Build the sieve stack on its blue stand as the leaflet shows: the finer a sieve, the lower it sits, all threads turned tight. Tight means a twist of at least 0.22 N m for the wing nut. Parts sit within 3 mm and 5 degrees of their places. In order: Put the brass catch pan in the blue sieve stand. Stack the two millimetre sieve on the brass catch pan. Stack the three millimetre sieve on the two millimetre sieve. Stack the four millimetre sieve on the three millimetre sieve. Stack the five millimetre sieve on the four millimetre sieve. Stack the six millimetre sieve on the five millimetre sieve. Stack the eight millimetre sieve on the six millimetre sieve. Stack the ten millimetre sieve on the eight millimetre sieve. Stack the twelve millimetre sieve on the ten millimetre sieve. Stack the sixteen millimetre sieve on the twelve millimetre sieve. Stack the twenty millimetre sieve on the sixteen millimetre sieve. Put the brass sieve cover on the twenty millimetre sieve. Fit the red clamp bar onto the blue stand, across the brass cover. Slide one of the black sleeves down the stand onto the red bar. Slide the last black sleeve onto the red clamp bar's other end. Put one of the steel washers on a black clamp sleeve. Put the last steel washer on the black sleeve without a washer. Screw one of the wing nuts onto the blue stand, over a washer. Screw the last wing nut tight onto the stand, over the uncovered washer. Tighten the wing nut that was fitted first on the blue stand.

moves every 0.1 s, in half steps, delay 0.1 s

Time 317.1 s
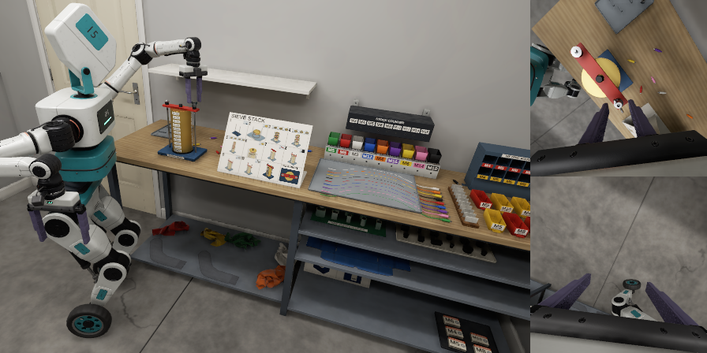C527 R351679459500600500400500499128e276618462 L418611653500600500564500577046e350561678

L501500502500390500500e498498497
L500498500500390500500
L500500500500390500500e498500501
L500500500500390500500
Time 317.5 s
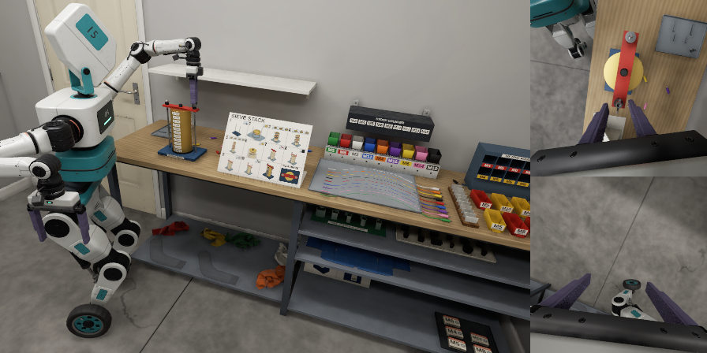C527 R351679459500600500400500499128e276618462 L418611653500600500476500597046e349560676

L500502500500390500500e499502503
L500500500502388499500
L500500500500388500500e501502502
L499498498500390500500e503504505
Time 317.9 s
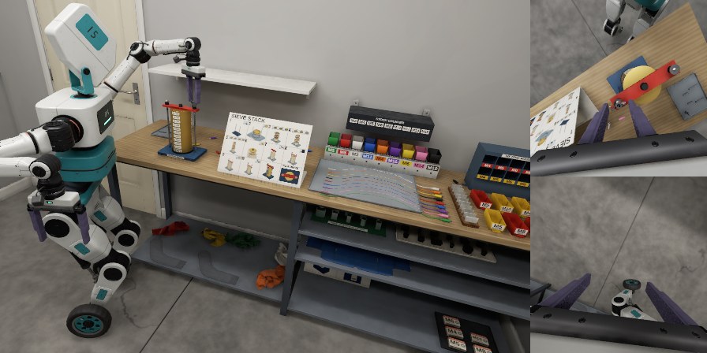C527 R351679459500600500400500499128e276618462 L418611653500600500412500547046e349560676

L500500500500390500500
L501500502500390500500e501502502
L500500500500390500500
L500502500500394500460
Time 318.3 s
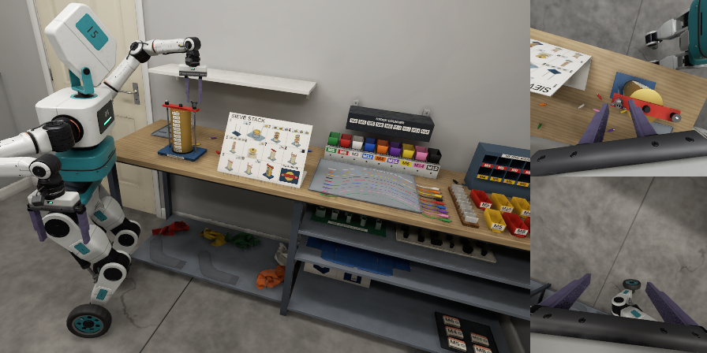C527 R351679459500600500400500499128e276618462 L418611653500600500403500477046e349560677

L500500500500420500460
L500500500500450500460
L500502500500476500500
L500502500500492500460
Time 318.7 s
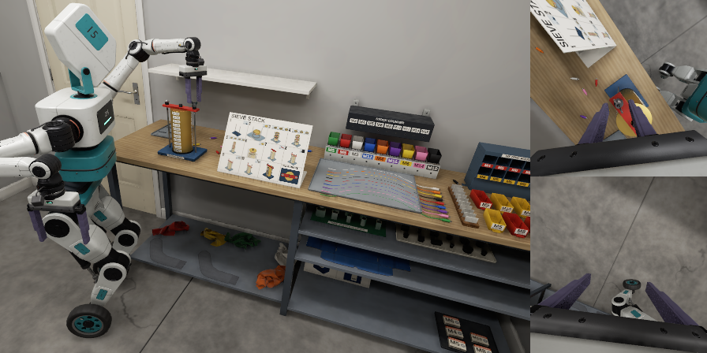C527 R351679459500600500400500499128e276618462 L418611653500600500433500426043e348558675

L500500500500500500479
hold
hold
hold
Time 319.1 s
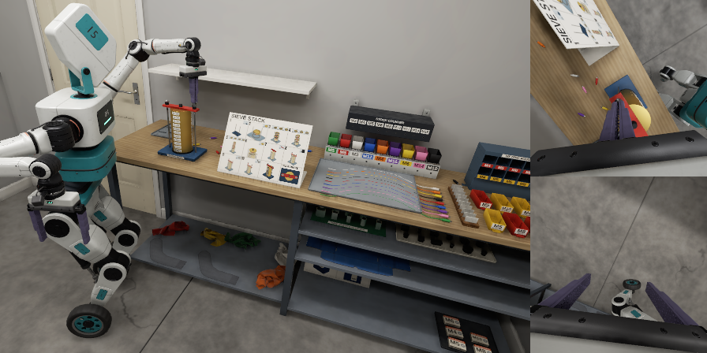C527 R351679459500600500400500499128e276618462 L418611653500600500435500424003e348558675

hold
L500500500500546500500
L500500500500592500500
L500500500498608501500
L500500500500610500500
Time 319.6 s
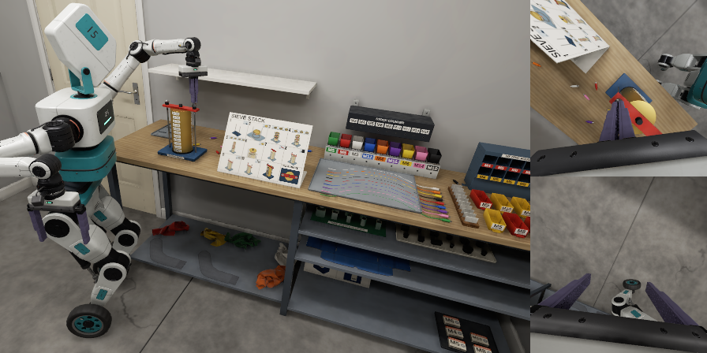C527 R351679459500600500400500499128e276618462 L418611653500600500409500459003e349561677

L500500500500612500500
L500500500500610500500
L500500500500610500500e508512509
L500500500500610500500
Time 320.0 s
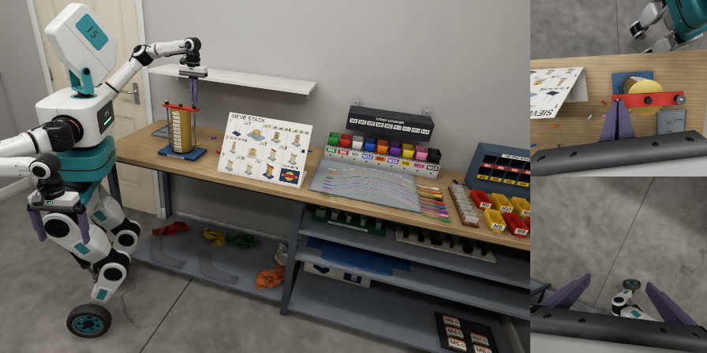C527 R351679459500600500400500499128e276618462 L418611653500600500408500539003e351564680

L500498500500612500500
L500498500500612500500
L500498500498610501500
L500498500498610501500e506512506
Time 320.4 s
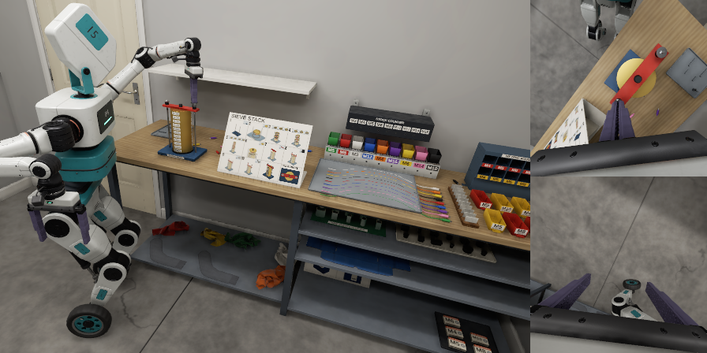C527 R351679459500600500400500499128e276618462 L418611653500600501458499591003e353567682

L500498500498610501500
L500498500500610500500
L500498500500612500500e503504501
L500498500500612500500e499498498
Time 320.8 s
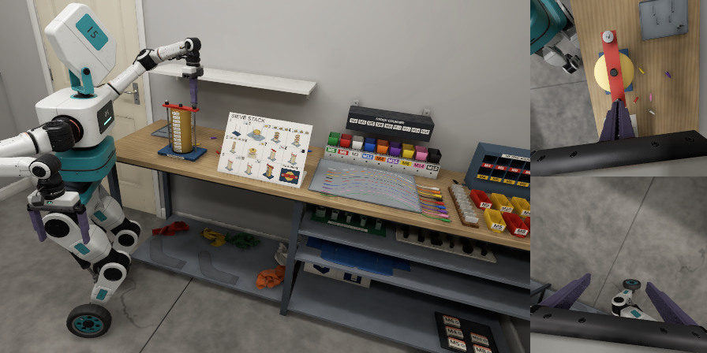C527 R351679459500600500400500499128e276618462 L418611653500600500538500592003e355570684

L500498500500610500500e500500500
L500498500500610500500e499496498
L500498500500612500500
L500498500500612500500e502500499
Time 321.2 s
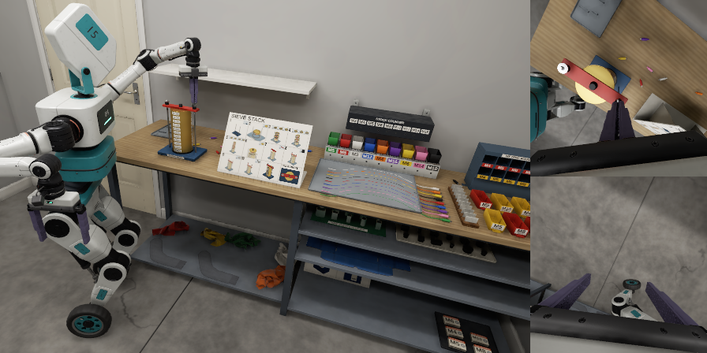C527 R351679459500600500400500499128e276618462 L418611653500600500597500524003e355570684

L500498500500610500500e499496498
L500498500500610500500
L500498500500612500500e501498497
L500498500500612500500
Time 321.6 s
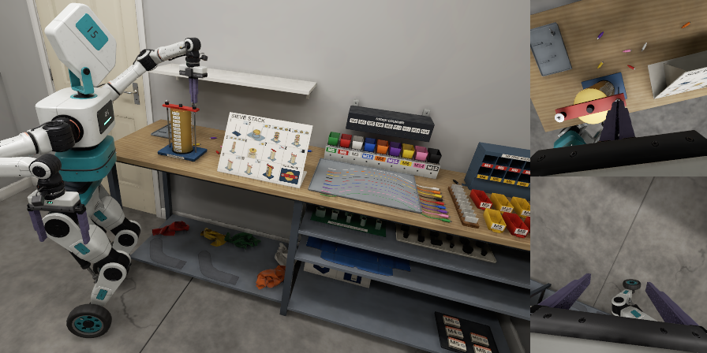C527 R351679459500600500400500499128e276618462 L418611653500600500588500453003e355571684

L500498500500610500500e501498497
L500498500500610500500e498494497
L500498500500612500500
L500498500500606500540
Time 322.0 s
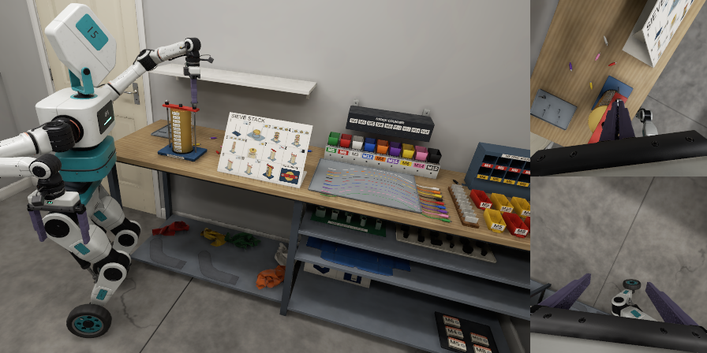C527 R351679459500600500400500499128e276618462 L418611653500600500515500401003e355571684

L500498500500580500540
L500498500500550500540
L500498500500524500540
L500498500500508500540
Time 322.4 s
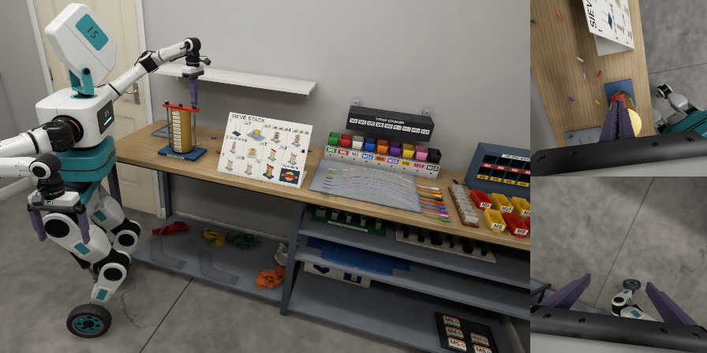C527 R351679459500600500400500499128e276618462 L418612653500600500465500406003e356573685

L500500500501500502524
hold
hold
hold
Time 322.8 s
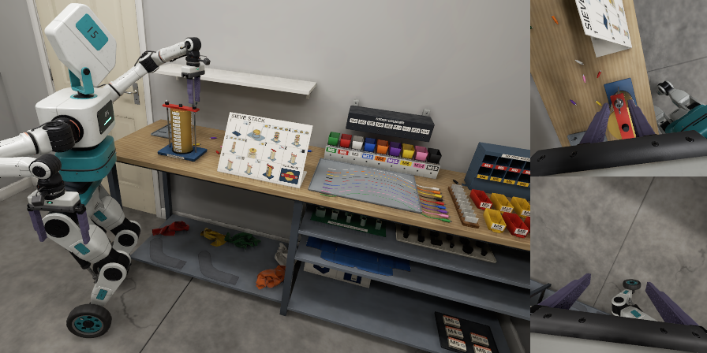C527 R351679459500600500400500499128e276618462 L418611653500600500462500407045e357573684

hold
hold
L499500498500454500500e492488498
L499500498500408500500
L500498500500392500500
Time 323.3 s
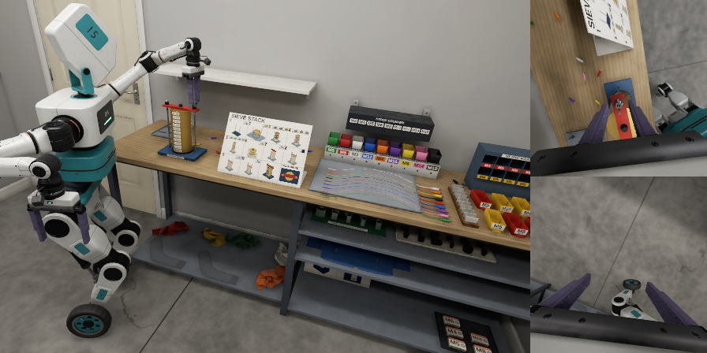C527 R351679459500600500400500499128e276618462 L418611653500600500475500403045e356572684

L500500500500390500500
L500500500500388500500e488482493
L500500500502390499500
L500498500502390499500
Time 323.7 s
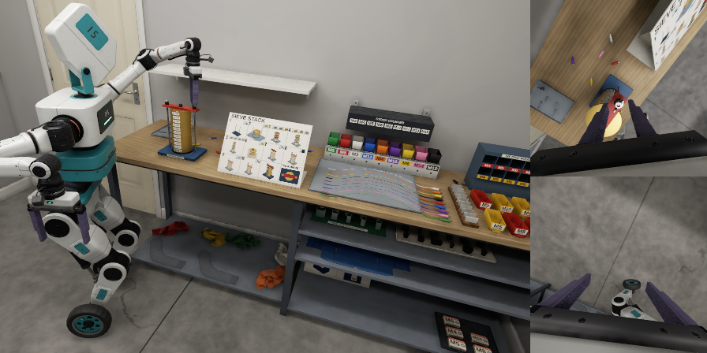C527 R351679459500600500400500499128e276618462 L418611653500600500554500416045e354569683

L500500500500390500500
L500500500499388498500e489484491
L500500500499388498500
L500500500500390500500
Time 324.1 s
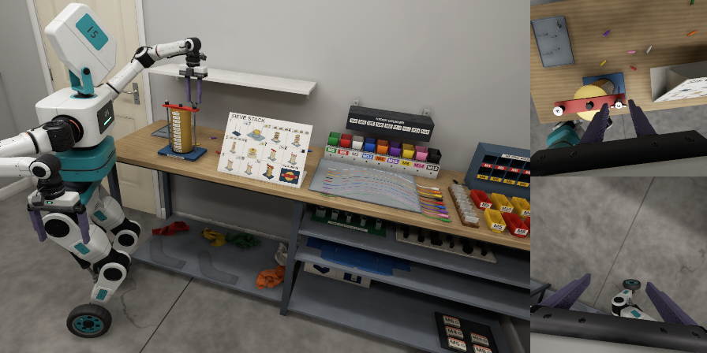C527 R351679459500600500400500499128e276618462 L418611653500600500599500484045e352565681

L500500500500390500500e491480487
L500500500500390500500
L500498500500390500500
L500500500500390500500
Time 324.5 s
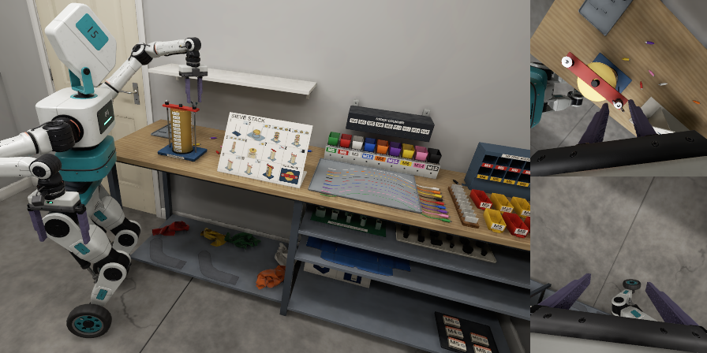C527 R351679459500600500400500499128e276618462 L418611653500600500579500562045e350562678

L500500500500390500500
L500500500502390499500e497498499
L500500500502388499500
L500502500500388500500e500500500
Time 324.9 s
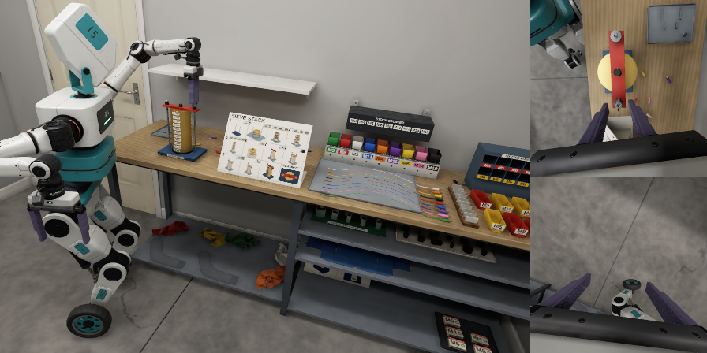C527 R351679459500600500400500499128e276618462 L418611653500600500507500600045e349560677

L500498500500390500500
L500500500500390500500e502504503
L500500500500390500500
L501502502500390500500e501504502
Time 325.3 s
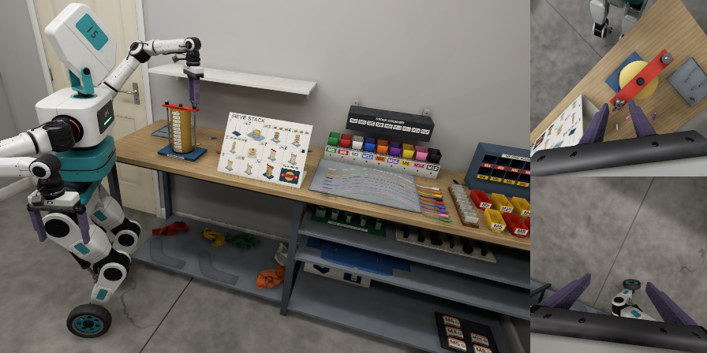C527 R351679459500600500400500499128e276618462 L418611653500600500431500572045e349560677

L500498500502390499500
L500500500500388500500e500500500
L500500500500388500500e503504505
L500502500500390500500
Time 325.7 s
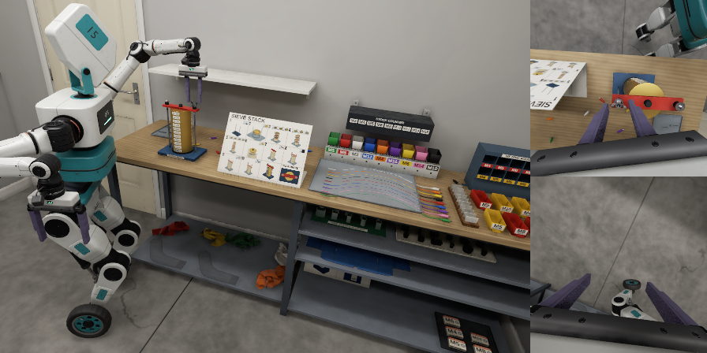C527 R351679459500600500400500499128e276618462 L418611653500600500401500487045e349560677

L500500500500396500460
L499500498500420500460
L500502500500450500460
L500502500500476500500
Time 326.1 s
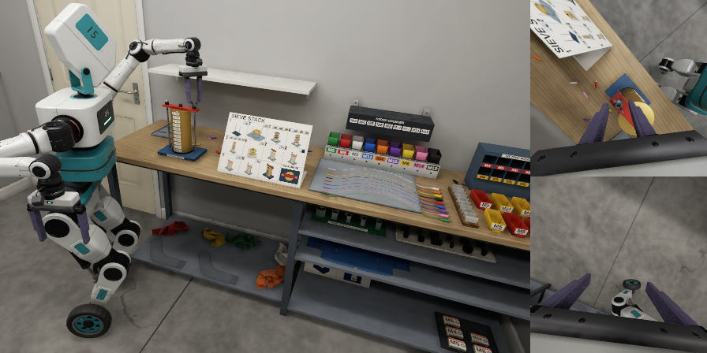C527 R351679459500600500400500499128e276618462 L418611653500600500428500431045e348558675

L500500500500492500462
hold
hold
hold
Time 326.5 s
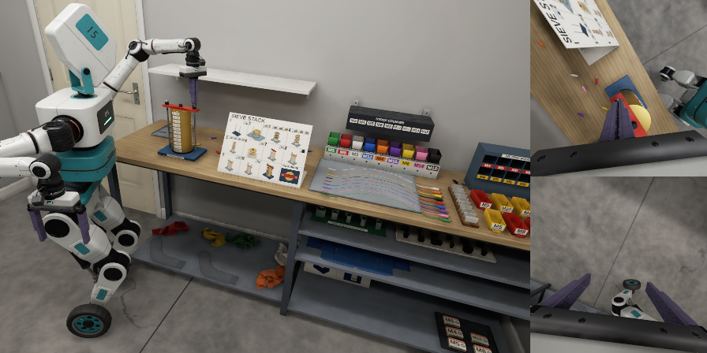C527 R351679459500600500400500499128e276618462 L418612653500600500436500423003e347558675

hold
L500500500500546500500
L500500500500592500500
L500500500498610501500
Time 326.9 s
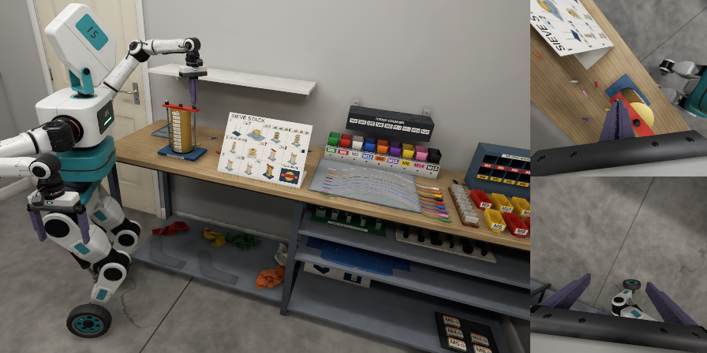C527 R351679459500600500400500499128e276618462 L418612653500600500420500441003e348559675

L500500500498610501500
L500500500500610500500
L500500500500612500500
L500500500500612500500
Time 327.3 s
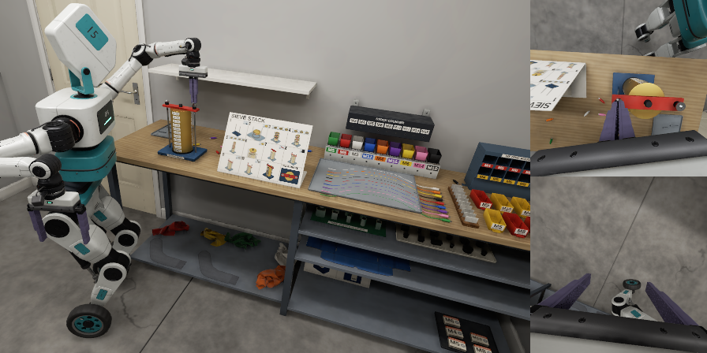C527 R351679459500600500400500499128e276618462 L418612653500600500405500530003e351564680

L500500500500610500500
L500500500500610500500e506512508
L500498500498610501500
L500498500498610501500
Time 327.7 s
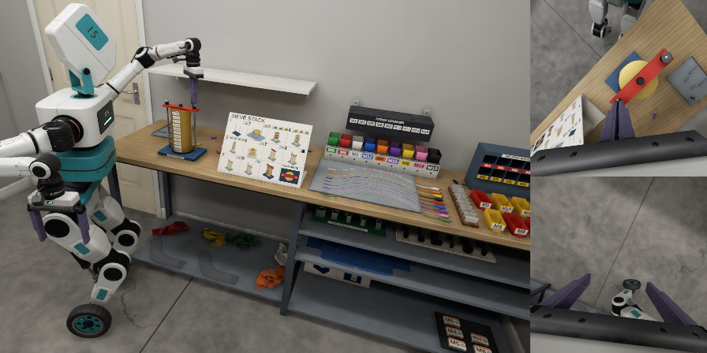C527 R351679459500600500400500499128e276618462 L418612653500600501448499586003e353566682

L500498500498612501500
L500498500498612501500
L500498500500610500500e506510506
L500498500500610500500e497496499
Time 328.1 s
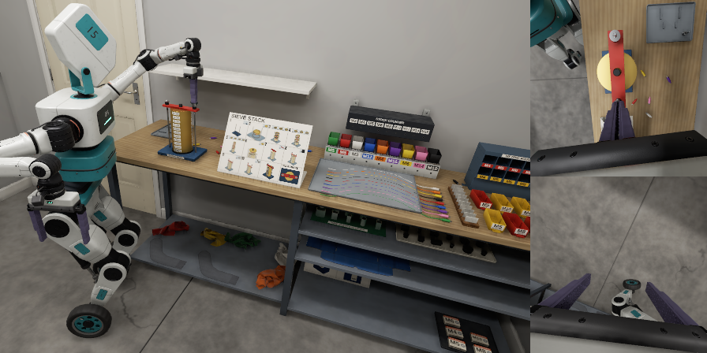C527 R351679459500600500400500499128e276618462 L418612653500600500538500592003e355571684

L500498500500610500500
L500498500500612500500e502502499
L500498500498612501500e499496498
L500498500500610500500
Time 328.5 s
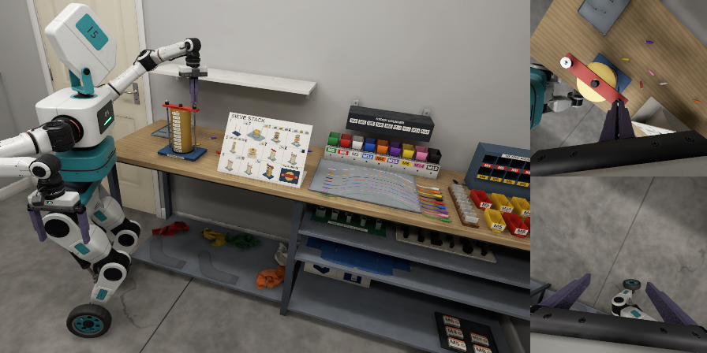C527 R351679459500600500400500499128e276618462 L418612653500600500590500543003e355571684

L500498500500610500500e496496498
L500498500500612500500
L500498500500612500500e503502501
L500498500500610500500e499496498
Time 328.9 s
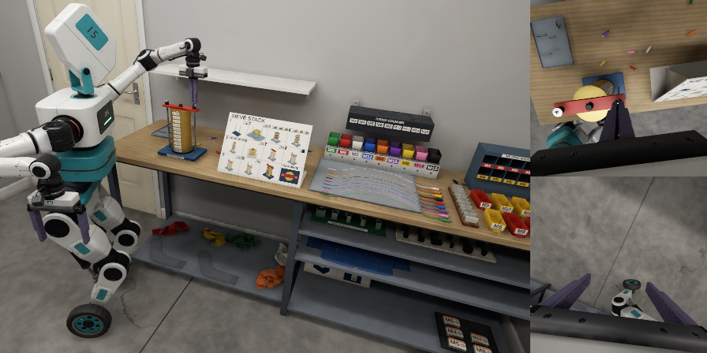C527 R351679459500600500400500499128e276618462 L418612653500600500588500453003e355571684

L500498500500610500500
L500498500500612500500e502500499
L500498500500612500500e499496498
L500498500500610500500
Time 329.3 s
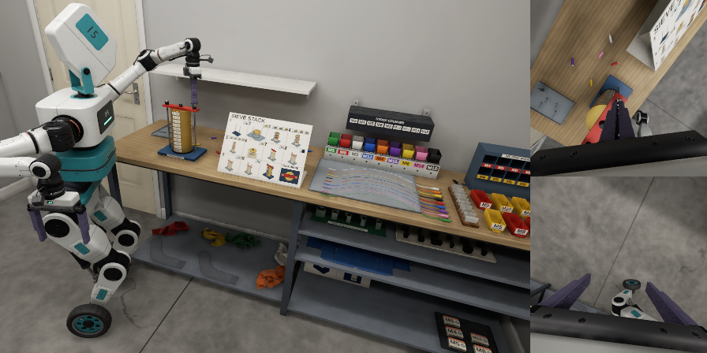C527 R351679459500600500400500499128e276618462 L418612653500600500534500406003e355571684

L500498500500606500500
L500498500500580500500
L500498500500550500500e503500498
L500498500500524500500
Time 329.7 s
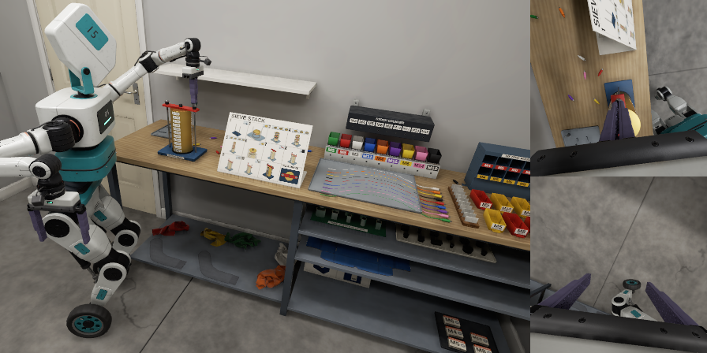C527 R351679459500600500400500499128e276618462 L418612653500600500469500405003e356573685

L500498500500508500500
hold
hold
L500498500500500500521
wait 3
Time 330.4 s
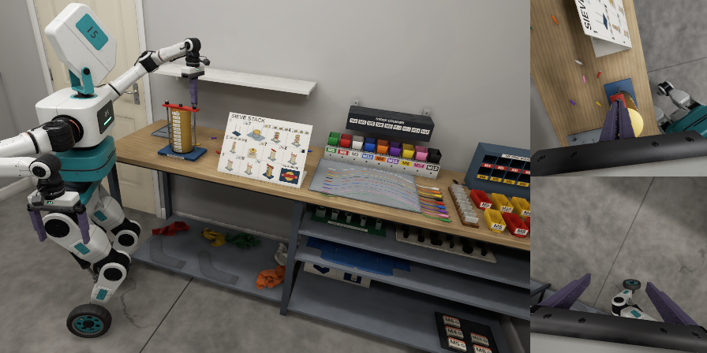C527 R351679459500600500400500499128e276618462 L418612653500600500462500407003e356572685

hold
hold
L498492501501492502500
L497480502501480502500
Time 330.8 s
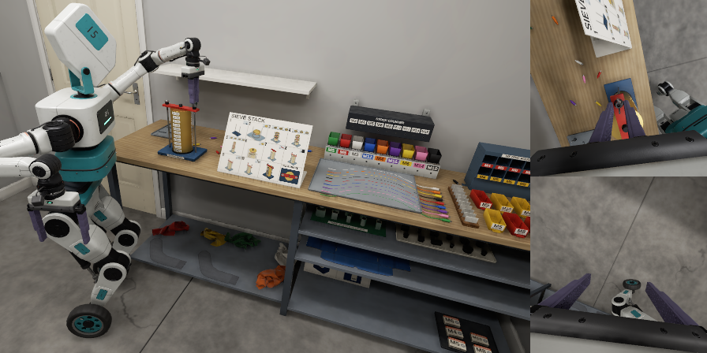C527 R351679459500600500400500499128e276618462 L418611653500600500462500407024e356572685

L486476514500472500500
L468484535500472500500
L450492559500472500500
L439492574500468500500
